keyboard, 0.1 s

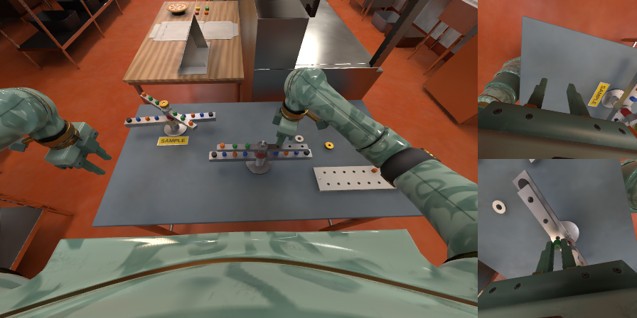R 143 455 348, -6 100 0, -32 -2 -95, 15. L -404 429 238, 2 100 0, -4 0 100, 39. Base. Camera 616, 0 86 51, 100 0 0

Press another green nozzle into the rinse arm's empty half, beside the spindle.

R> x15
